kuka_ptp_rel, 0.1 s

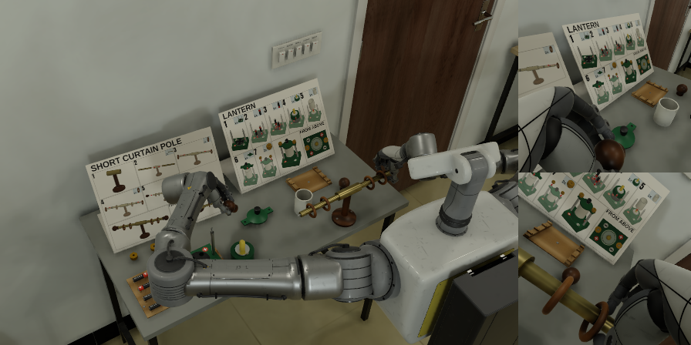R joints 34 68 -52 133 32 -72 69, 558 -265 120, 0 0 -100, 100 9 0, 14, tips 16 29 122, 18 72 124, 7 47 80, -11 44 71. L joints 52 80 -55 107 114 -45 15, 603 298 195, -29 -49 -82, -91 41 8, 33, tips 14 -24 134, 26 -72 135, 6 -73 135, -11 -46 60. Torso joints 716. Base. Camera -489 763 1441, 65 -34 -68, -45 -89 1

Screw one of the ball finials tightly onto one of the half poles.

R: PTP_REL {A1 0.08, A2 0.06, A3 0.05, A4 0.04, A5 0.14, A6 -0.04, A7 -0.01}
L: PTP_REL {A1 -4.40, A2 -1.05, A3 3.82, A4 0.64, A5 6.06, A6 2.24, A7 -4.70}
L: GRIP(18.2)
SET_torso({t1 -0.9})
